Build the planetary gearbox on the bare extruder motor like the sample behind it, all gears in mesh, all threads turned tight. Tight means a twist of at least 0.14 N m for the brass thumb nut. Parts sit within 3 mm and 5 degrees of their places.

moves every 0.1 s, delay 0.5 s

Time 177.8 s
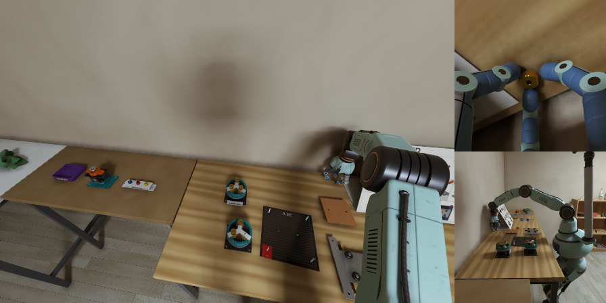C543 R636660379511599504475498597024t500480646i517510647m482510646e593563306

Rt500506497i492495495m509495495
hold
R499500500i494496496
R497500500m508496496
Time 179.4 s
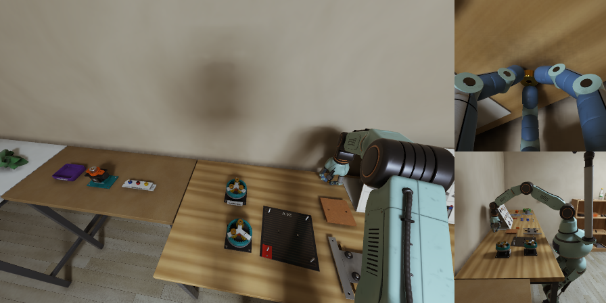C543 R628660376511599505475498597014t500484646i512507646m486508646e589557304

Rt500502499i498498499m502499499
Rt500499500i501501500m498501500
Rt500497500i503502500m497502500
R500501500t500495500i504502500m496502500
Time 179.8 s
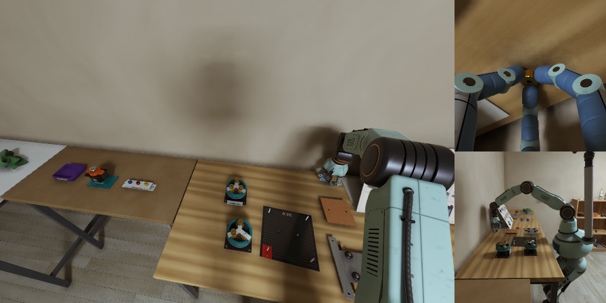C543 R627660376511599505475498597014t500485646i512507646m486508646e588556304

Rt500496500
Rt500498500
Rt500499500i503502500
Rm499501501
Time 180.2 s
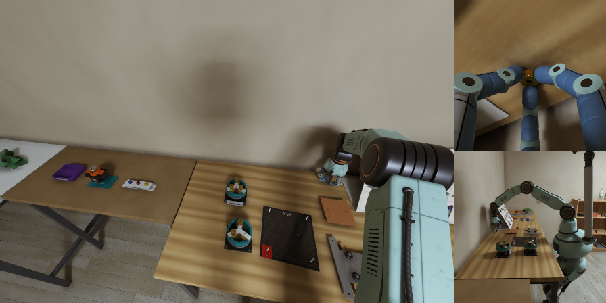C543 R627660376511599504475498597015t500484646i512507646m486508646e588556304

hold
R500500500500500501500i501501501
R500500500499500502500
R501500500499500504500t500499501
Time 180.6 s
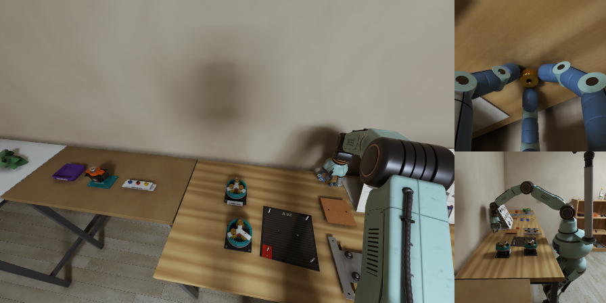C543 R627660376511599504475498597024t500479646i516509646m482510646e588556304

R501500501498500505500
R501501500497500506500
R500501501498500505500
R500500500499500503500
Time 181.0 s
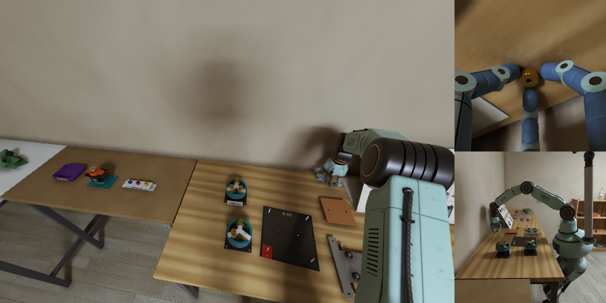C543 R627660376510599504475498597027t500479646i518511646m481511647e588556304

R500499500500500502500
hold
hold
Rt500506500i495497500m504497500
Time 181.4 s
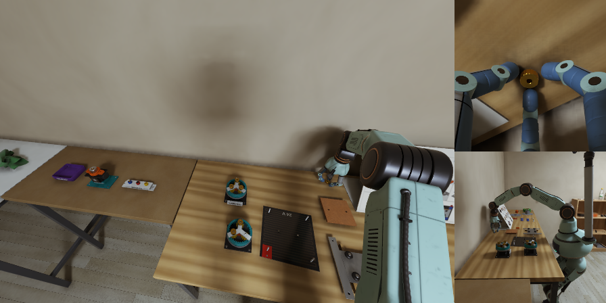C543 R627661376502600501475500597028t500478647i519511647m481511647e591560305

hold
Rt500506500i495497500m505497500
Rt500506500i495497500m505497500
Rt500501500i495497500m501500500
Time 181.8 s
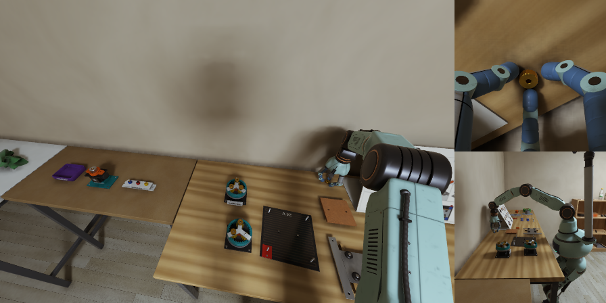C543 R627660376500600500475500597028t500478647i519511647m481511647e592561305

Rt500503498i497498498m503498498
Rt500506496i493496495m508495495
Rt500509495i491495494m511493494
Rt500508496m510494495
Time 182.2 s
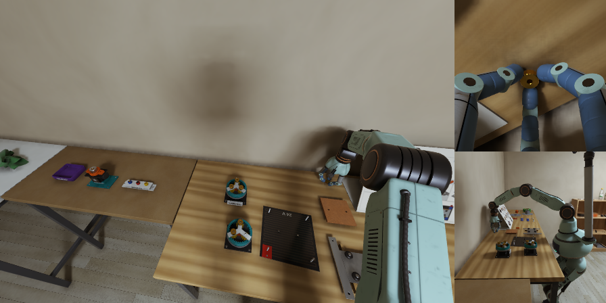C543 R627660376500600500475500597018t500483647i514508647m485509647e592561305

Rt500508497i492495496
hold
hold
R500495500
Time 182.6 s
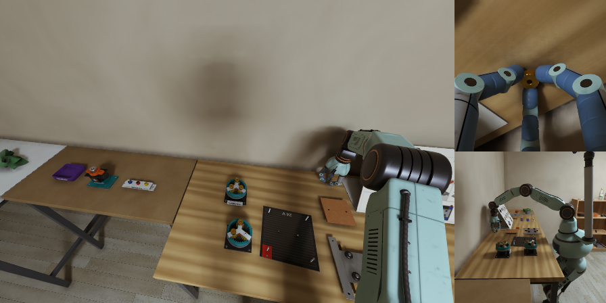C543 R627660376500600500475500597015t500484647i512508646m485509647e592561305

R499488499500499500500
R492483494500495500500
R483481489500490500500
R473480484499484500500
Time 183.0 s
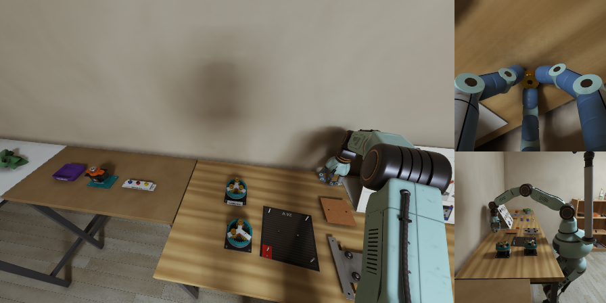C543 R627660376500600500475500597015t500485647i512508646m485509647e592561305

R465480478499479500500
R457481472500474500500
R450481468500470500500
R447482467499469500500t500509496i490494495m511492494
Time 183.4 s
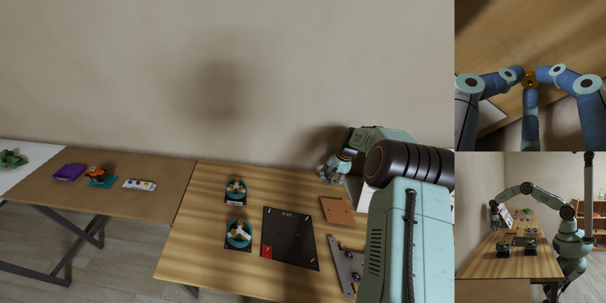C543 R625655374500600501470499595015t500485647i512508646m485509647e591557304

R447485467499468500500t500510495i489493494m513492493
R447487467499468500500i488493493m513491493
R447488467499467501500
R446488466499466501500
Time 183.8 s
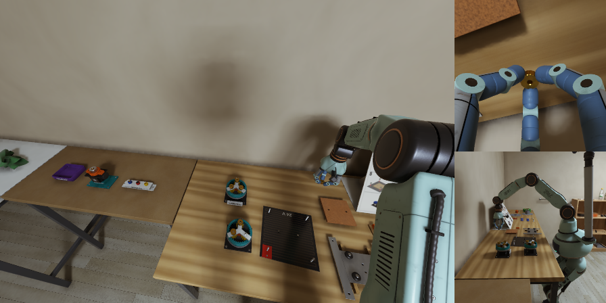C543 R608647363500600501439499580015t500485647i512508646m486509647e581541296

R447490466499465500500i489493494
R446491466499464500500
R446492467499463501500
R446493467499462501500
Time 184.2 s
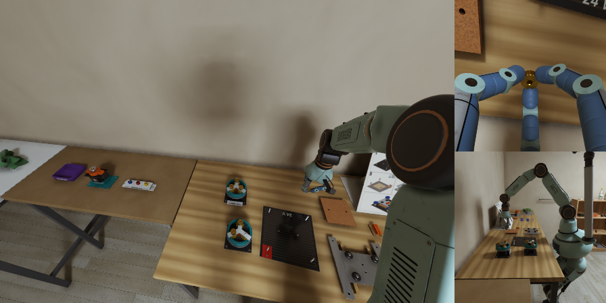C543 R585640348501600501409500542014t500485647i512507646m486508646e569526283

R446494467499461501500
R447495467499460500500
R449497468499459500500
R454500472499461501500
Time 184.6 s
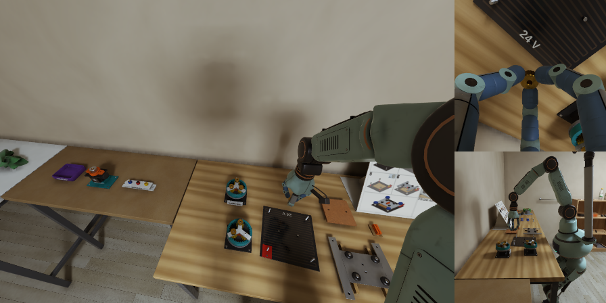C543 R562636333501600501401501490014t500485647i512507646m485508647e560516270

R461502477499463501500
R469503482499465501500
R476504486499468501500
R483506490499474501500
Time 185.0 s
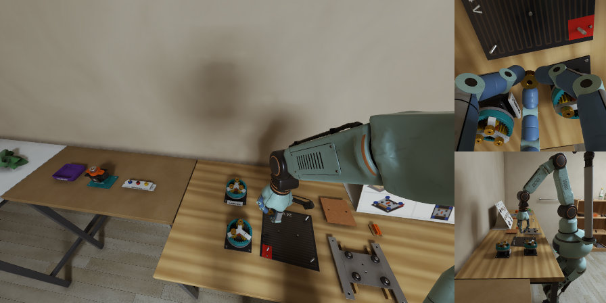C543 R540634318501600500424501436014t500485647i512507646m485508647e555511258

R489507494500479501500
R494506497500485501500t500509496i491494495m512493494
R497505499500491500500t500507497i493495497m510494495
R499503500500496500500
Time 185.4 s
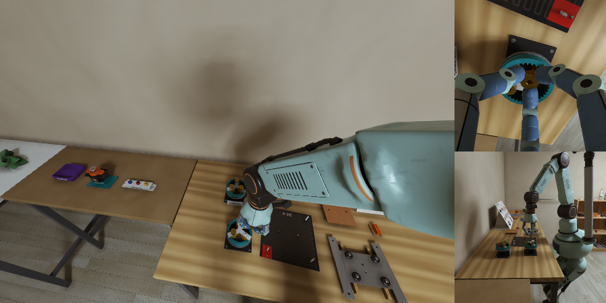C543 R524634308501600500469500405014t500485647i512507646m485508647e553510254

Ri493495496
hold
hold
hold
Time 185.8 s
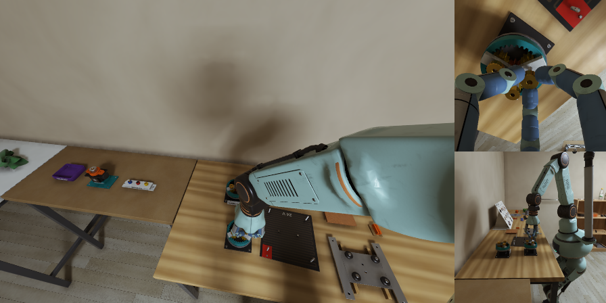C543 R520637305500600500497500400015t500485647i512507646m486508647e551511255

hold
R501501500
R501502500
R500502500
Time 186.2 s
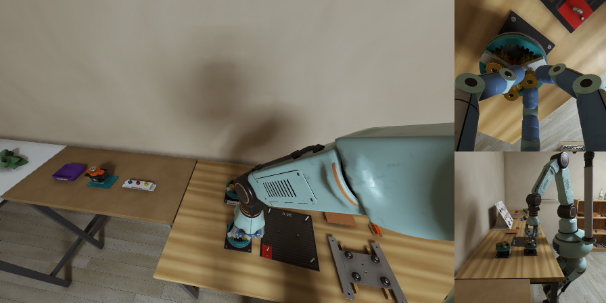C543 R520638305500600500499500400015t500485647i512507646m486509647e551511256

R500503500
R500504499
R500504500
R500504500
R500504500
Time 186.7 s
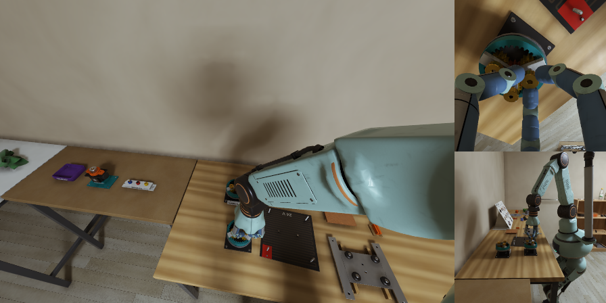C543 R520638305500600500499500400015t500485647i513507646m486509647e551511256

R500503500
R500502500
hold
hold
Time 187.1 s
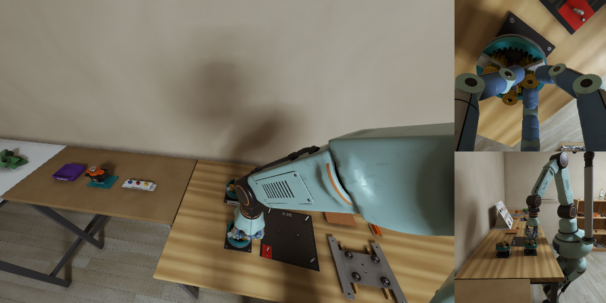C543 R520640305500600500499500400015t500485647i512507646m486509647e550511257

R500501500500511500500
R500501500500525500500
R500501500500539500500t499508496i492496496m510492494
R499501500500550500500t499509496i490495495m511491494
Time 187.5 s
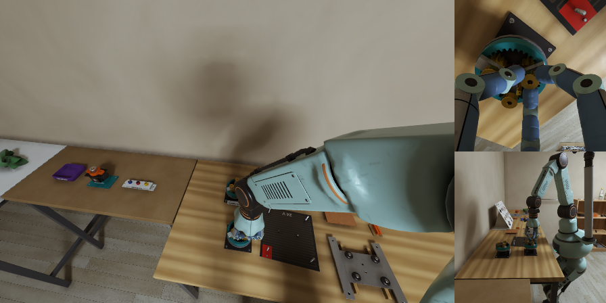C543 R520641305500600500499500400015t500485647i512507646m486509647e550512258

R499501500500555500500t499510495i489494494m512490493
R500501500500556500500i488494494
R499501500500556500500
R499501500500556500500
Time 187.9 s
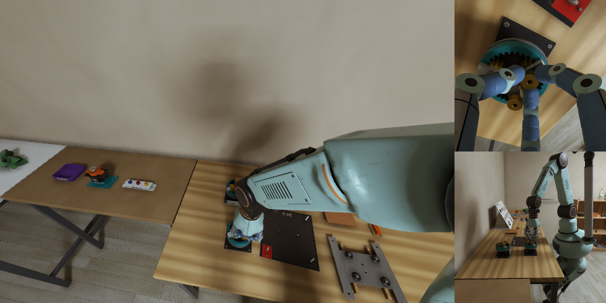C543 R520641305500600500474500403015t500485647i513507646m486509646e550512258

R499501500500555500500
R499501500500555500500
R499501500500555500500
R499501500500555501500
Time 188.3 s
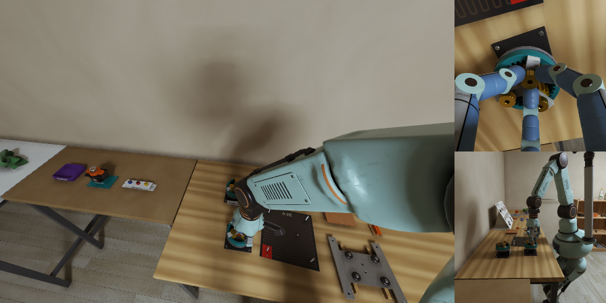C543 R520641305500600500411500453014t500485646i513507646m486509646e550512258

R499501501500555501500
R500501501500556500500
R500500501500556500500
R499500501500556500500
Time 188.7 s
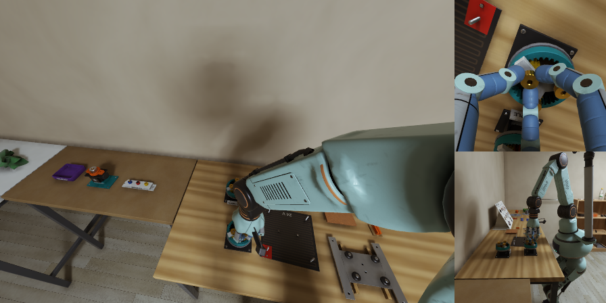C543 R520641305500600500406500534014t500485646i513507646m486508646e550512258

R500501501500555500500
R500501501500555500500
R500500500500556500500
R500500500500556500500
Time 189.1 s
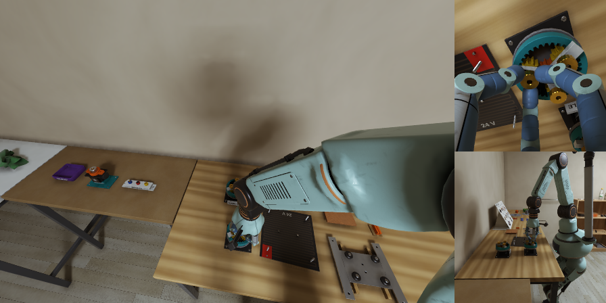C543 R519641305500600500462500593014t500485646i512507646m486508646e550512258

R500501500501556500500
R500501500501556500500
R500500500500555500500
R500500501500556500500
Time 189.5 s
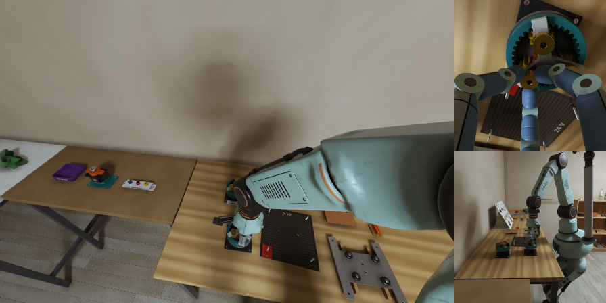C543 R519641305500600500543500590014t500485646i512507646m486508646e549512259

R500501500500555500500
R500500500500554500500
R500500500500545500500
R500501500501534500500
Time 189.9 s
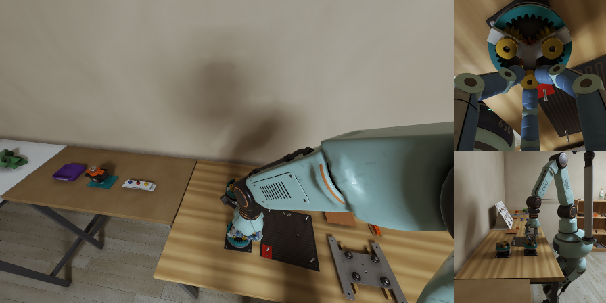C543 R520641305500600500596500528014t500485646i512507646m486508646e549512259

R500500500501519500500
hold
Rt499509496i490496495m510491494
Rt500508497i493497497m508492496
